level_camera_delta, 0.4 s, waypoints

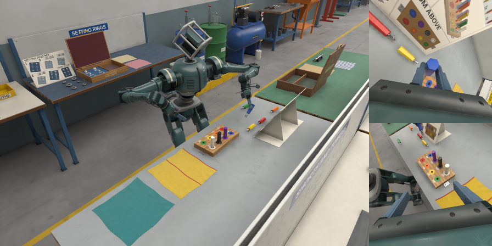R -50 790 1318, 65 71 29, 40 2 -92, 110. L 438 889 1550, 21 79 -58, -22 -54 -81, 27. Base. Camera 1889, -2 54 84, 100 3 0

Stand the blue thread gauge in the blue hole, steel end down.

R500500500 L439515443507541462473 B500500500
